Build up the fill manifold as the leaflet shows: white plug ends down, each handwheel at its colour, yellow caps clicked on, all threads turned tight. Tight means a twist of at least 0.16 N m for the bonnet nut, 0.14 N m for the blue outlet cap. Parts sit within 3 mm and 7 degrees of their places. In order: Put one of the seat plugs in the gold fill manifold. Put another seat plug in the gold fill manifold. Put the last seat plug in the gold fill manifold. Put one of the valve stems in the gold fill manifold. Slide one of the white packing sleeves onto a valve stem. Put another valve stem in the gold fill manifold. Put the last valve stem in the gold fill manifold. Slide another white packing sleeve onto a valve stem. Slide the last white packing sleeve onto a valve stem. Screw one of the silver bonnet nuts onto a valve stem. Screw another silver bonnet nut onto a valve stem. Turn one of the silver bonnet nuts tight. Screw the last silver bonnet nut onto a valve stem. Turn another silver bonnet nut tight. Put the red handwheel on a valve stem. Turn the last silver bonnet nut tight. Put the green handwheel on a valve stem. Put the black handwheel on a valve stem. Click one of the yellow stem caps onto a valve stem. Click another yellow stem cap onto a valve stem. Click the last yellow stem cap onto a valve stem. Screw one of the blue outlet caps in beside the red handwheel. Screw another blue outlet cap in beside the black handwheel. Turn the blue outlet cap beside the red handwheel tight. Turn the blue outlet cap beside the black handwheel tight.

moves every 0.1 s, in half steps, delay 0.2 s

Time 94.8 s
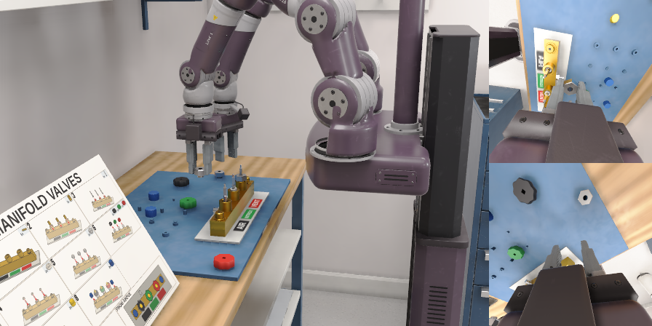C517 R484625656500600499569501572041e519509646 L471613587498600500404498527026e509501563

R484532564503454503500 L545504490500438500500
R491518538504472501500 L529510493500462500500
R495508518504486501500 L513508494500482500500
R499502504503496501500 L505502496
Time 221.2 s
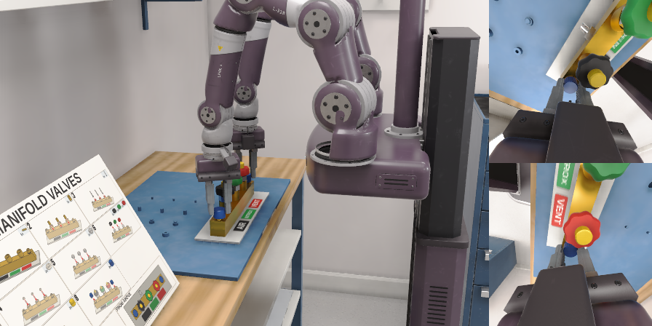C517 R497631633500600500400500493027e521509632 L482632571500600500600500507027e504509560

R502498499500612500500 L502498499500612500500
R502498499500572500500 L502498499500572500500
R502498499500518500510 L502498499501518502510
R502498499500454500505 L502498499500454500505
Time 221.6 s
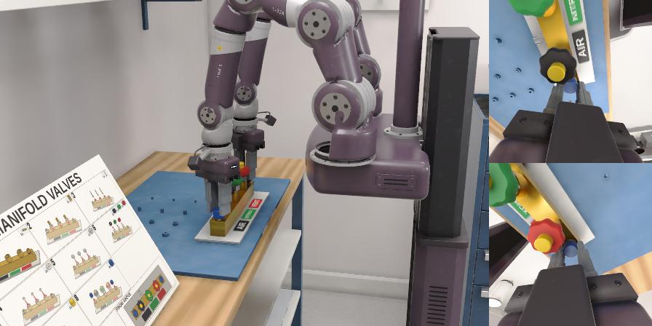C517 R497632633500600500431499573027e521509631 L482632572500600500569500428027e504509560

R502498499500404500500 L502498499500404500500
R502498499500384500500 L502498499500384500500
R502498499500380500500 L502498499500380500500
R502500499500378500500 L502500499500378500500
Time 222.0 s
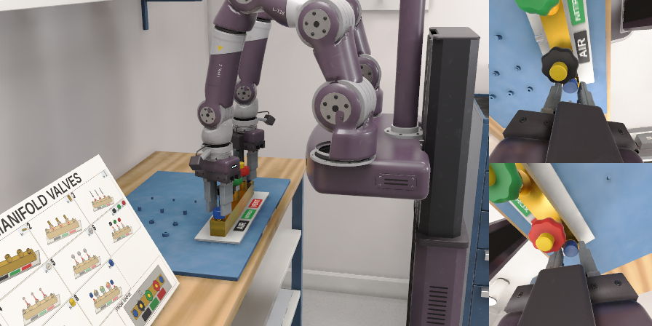C517 R497631633500600500416500554032e521509632 L482632572499600500585501447032e504509560

R502500499500388500500 L502500499500388500500
R502498499500430500500 L502498499500430500500
R502498499500482500491 L502498499500482500491
R502498499501546502500 L502498499500546500500
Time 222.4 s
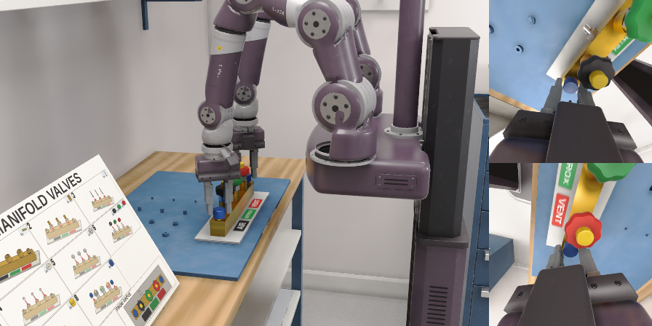C517 R497632633500600500405500470032e520509632 L482632572499600500595501531032e504509560

R500498500501594502500 L502498499500594500500
R502498499500616500500 L500498500500616500500
R502498499500620500495 L500498500500620500500
R502498499500622500500 L502498499500622500495
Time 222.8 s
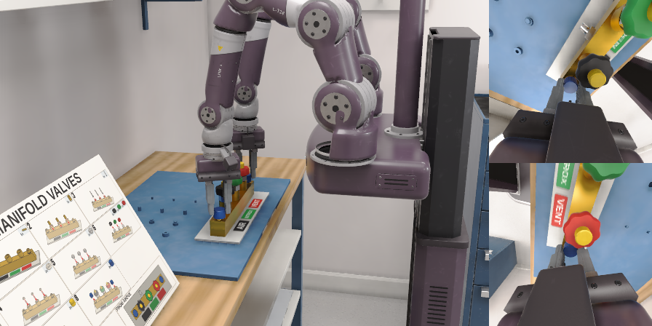C517 R497632633500600500400500494027e521509631 L482632571499600500600501507027e504509560

R502498499500614500500 L502498499500614500500
R502498499500572500500 L502498499500572500500
R502498499500518500510 L502498499500518500510
R502498499500454500506 L502498499500454500506
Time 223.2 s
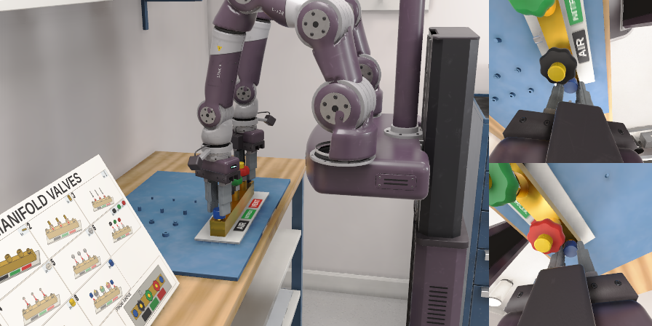C517 R497632633500600500431500572027e521509631 L482632572500600500569500428027e504509560

R502498499500406500500 L502498499500406500500
R504498499500384500500 L502498499500382500500
R502498499500380500500 L502500499500378500500
R502498499500378500500 L502500499500380500500
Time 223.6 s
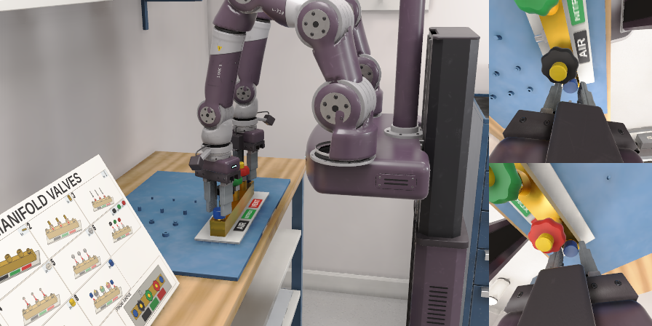C517 R497632633500600500416500554033e521509632 L482632572500600500584501447033e504509560

R502500499500386500500 L502498499500388500500
R502500499499428503500 L502498499500428500500
R502498499499482503490 L502498499500482500490
R503498501500546500500 L503498501500546500500
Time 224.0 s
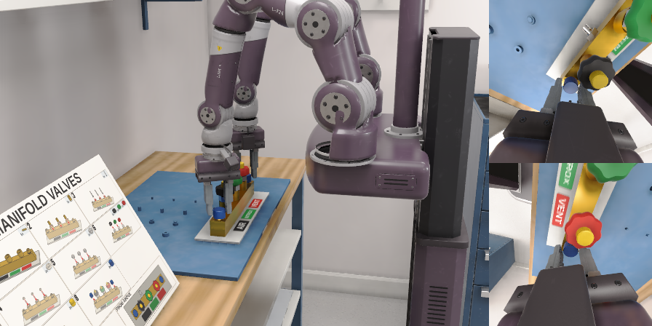C517 R497632633500600500402500479033e520509631 L481632572499600500598500521033e504509560

R500498500500596500500 L500498500501596502500
R502498499500618500500 L500498500500618500500
R503498501500620500495 L500498500500622500495
R503498501500620500500 L502498499500622500500
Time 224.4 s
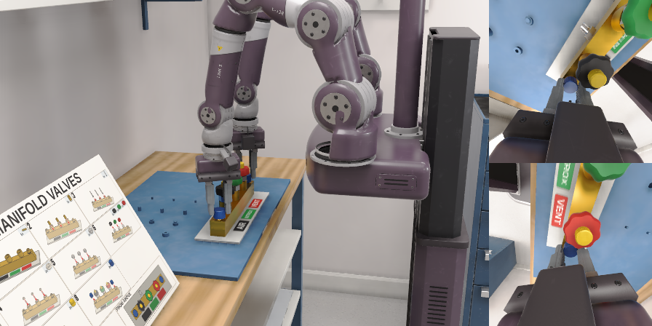C517 R497632633499600500400499493027e520509632 L482632571499600500600501507027e504509560

R503498501500612500500 L503498501501612502500
R502498499500572500500 L502498499501570502500
R504498499500528500500 L502498499500526500500
hold
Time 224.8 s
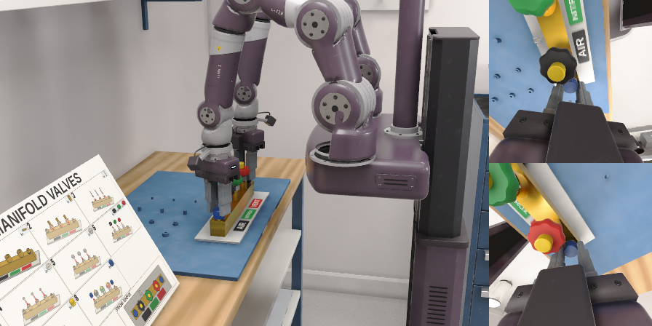C517 R497632633499600500431499572027e520509632 L481632572499600500570501428027e504509560

hold
R504498499500450500510 L502498499500452500510
R504498499500400500505 L502498499500402500505
R500498500500380500500 L502498499500380500500
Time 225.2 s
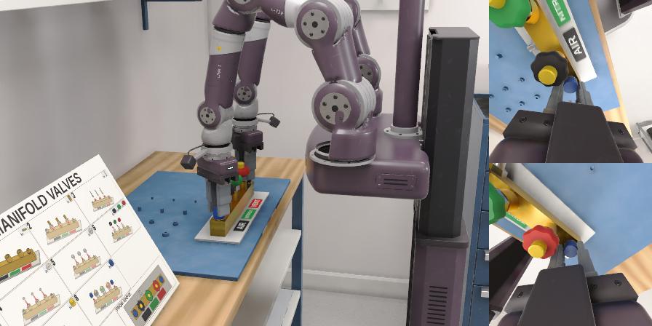C517 R497632633499600500440499580027e520509631 L481632572500600500561500421027e504509560

R500498500500378500500 L502498499500378500500
R500498500500378500500 L503500501500378500500
R503498501500388500500 L503500501500388500500
R503500501500430500500 L502498499500430500500
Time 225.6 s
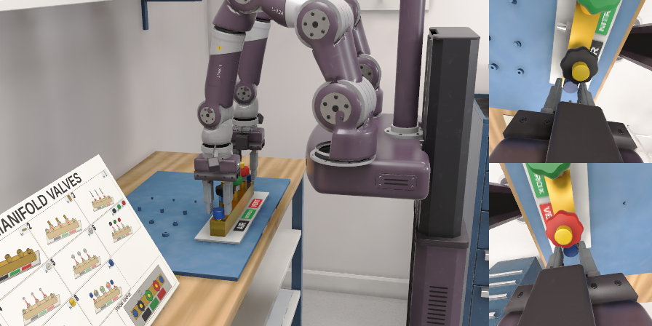C517 R497632633500600500401500512032e520509632 L481632571499600500599501489032e503509560

R502500499501482502491 L502498499500482500491
R502498499501546502500 L502498499500546500500
R502498499500596500500 L501498497500596500500
R502498499499616498500 L501498497500616500500
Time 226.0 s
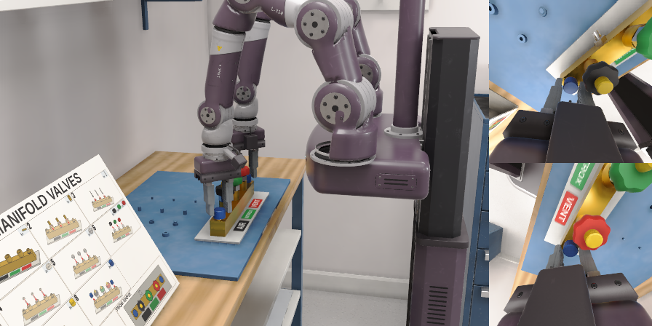C517 R497632633500600500408500461027e520509632 L482632572499600500592500540027e503509560

R502498499500620500495 L502498499500622500494
R502498499500620500500 L502498499501622502500
R502498499500614500500 L502498499501616502500
R502498499500574500500 L502498499497574499500
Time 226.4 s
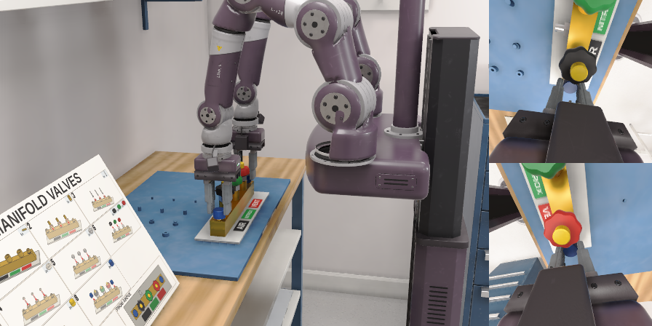C517 R497632633499600500407499537027e520509632 L482632572500600500593500464028e503509560

R502498499500520500510 L502500499499520498510
R502498499500456500505 L502500499500456500505
R502498499500406500500 L502498499501406502500
R502498499500384500500 L502498499501384502500
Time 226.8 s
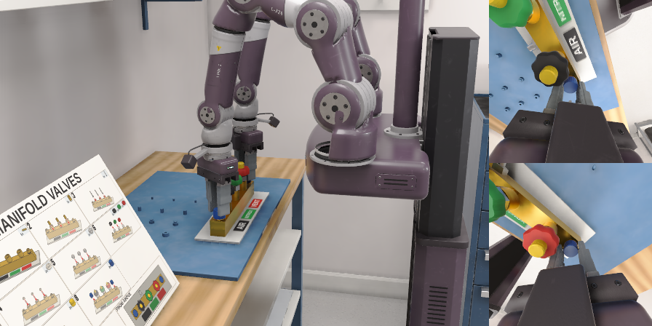C517 R497632633500600500438500578038e520509632 L482632572500600500563500422036e503509560

R502498499500380500500 L502498499500380500500
R502498499500380500500 L502498499500380500500
R502498499500388500500 L502498499500388500500
R502498499500428500500 L502500499500428500500
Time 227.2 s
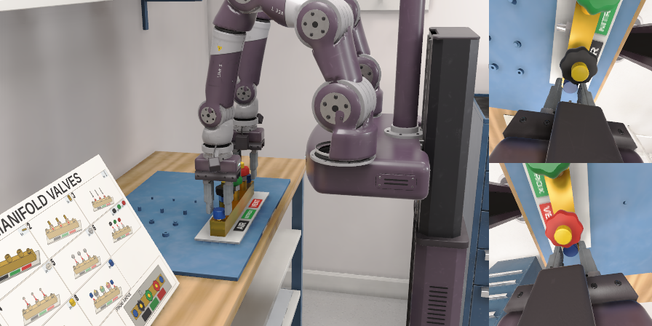C517 R497632633500600500401500512033e520508632 L482632572499600500599501489032e504509560

R502500499500482500468 L502500499500482500468
R502500499501546502500 L502498499500546500500
R502500499501596502500 L500498500500596500500
R502498499500620500500 L500498500500618500500
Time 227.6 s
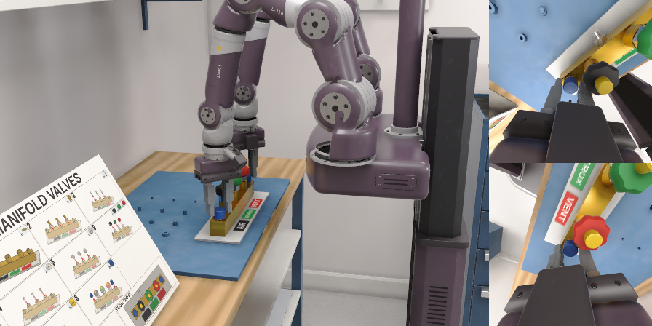C517 R497632633500600500408500460032e520508632 L482632572499600500591501541032e504509560

R502498499500622500500 L502498499500622500500
R502498499500612500500 L501498497500612500500
R502498499500596500500 L501498497500596500500
R502498499500566500500 L502498499501566502500
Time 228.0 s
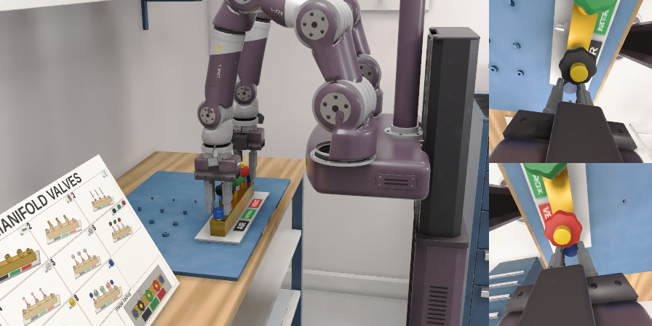C517 R497632633500600500407500536028e520508632 L482632572500600500594500465028e503509560

R502498499500538500500 L503498501501538502500
R502498499500520500500 L502498499500520500500
R502498499500512500500 L502498499500512500500
R502498499500508500500
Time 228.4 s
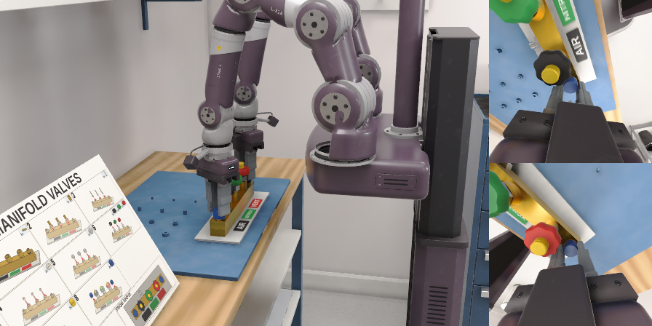C517 R497632633500600500435500576027e520509631 L482632572499600500565501424027e503509560

L502498499500504500500
hold
hold
R502498499500502500510 L502498499500502500510
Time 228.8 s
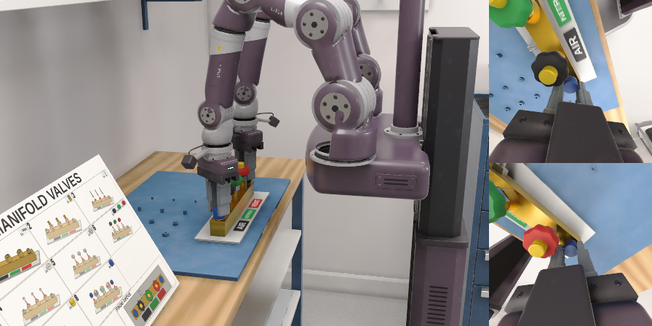C517 R497632633500600500439500579027e520509631 L482632572499600500562501421026e503509560

R502498499500502500506 L502498499500502500507
hold
hold
R502500499
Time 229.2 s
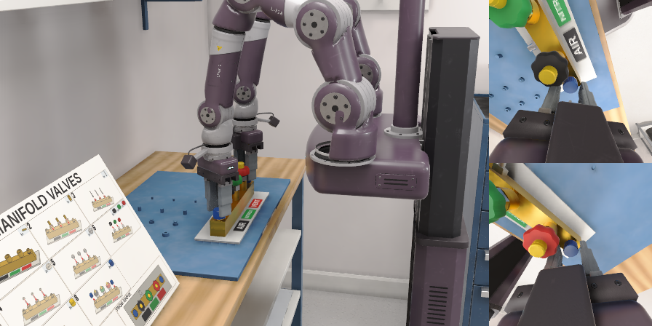C517 R497632633500600500439500579033e520509631 L482632572499600500561501421033e503509560

hold
hold
hold
R502490499 L502492499
R502480499 L502486499
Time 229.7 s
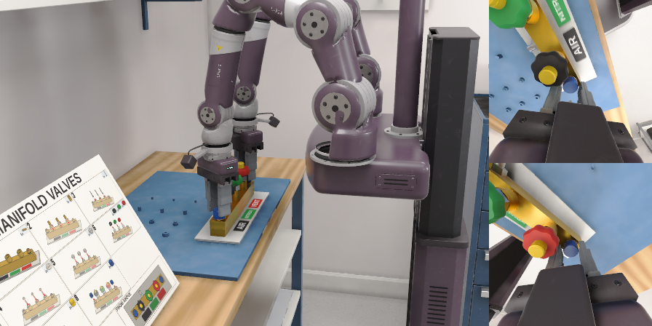C517 R497632633500600500440500580033e520509631 L482632572499600500561501421033e503509560

R503464501 L502472499
R503450503500502500500 L499460496500494500500
R503436516500510500500 L493448485500476500500
R500426534500520500527 L485438471500452500526
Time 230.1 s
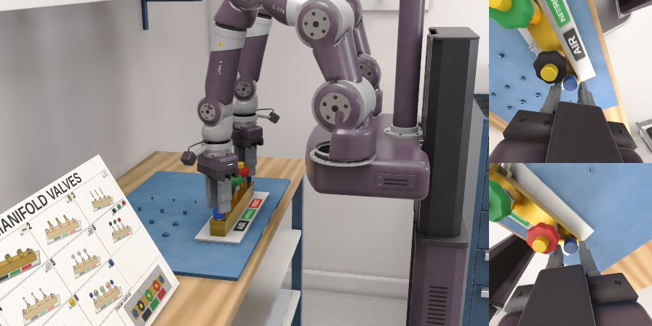C517 R497628633500600500440500580033e523506631 L481629572499600500561501421033e505507559

R499428555500532500500 L468432453500422500500
R496436573500540500500 L460436439499400498500
R495450577499542498500 L459444435497394499500
R497464570501540497500 L462454441497404499500
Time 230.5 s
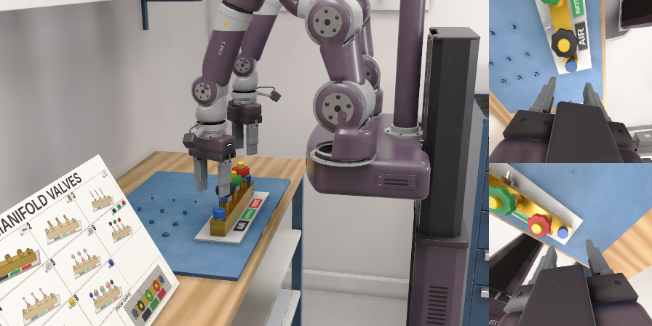C517 R497613640499600500452500587060e534497635 L478616566499600501584501446059e511499552

R500482552502530499500 L472468457498428501500
R500494532502518499500 L483480474498456501500
R500498515502508499500 L494490487498478501500
hold
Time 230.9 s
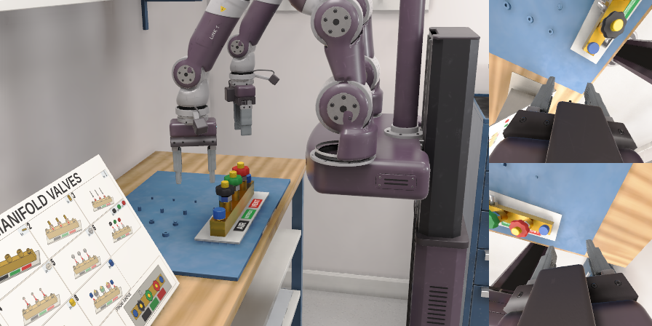C517 R496605654499600499477500597060e538494640 L470606554499600501599501511059e514495545

L501498497
hold
hold
hold
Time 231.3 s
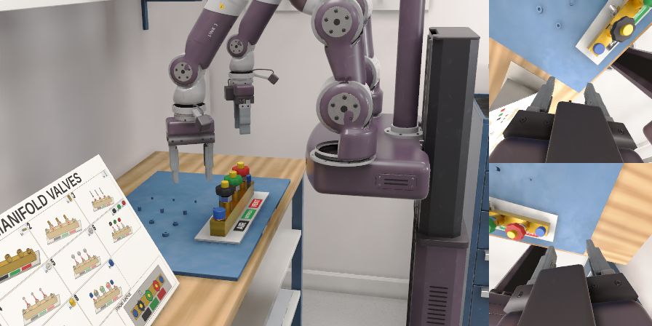C517 R496605656500600500480500598060e538494641 L469605552499600500598501521059e514495544

hold
hold
hold
hold
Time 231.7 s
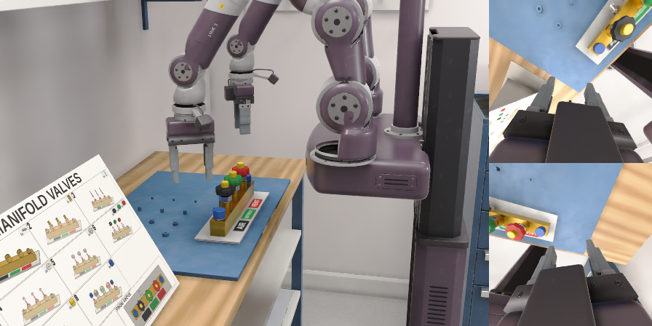C517 R496605656500600500480500598060e538494641 L469605552499600500598501521059e514495544

hold
hold
hold
hold
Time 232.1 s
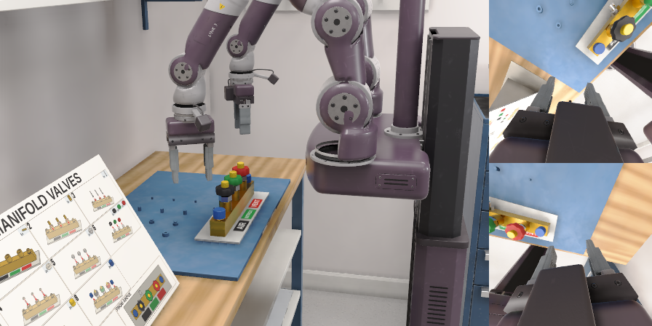C517 R496605656500600500480500598060e538494641 L469605552499600500598501520059e514495544

done
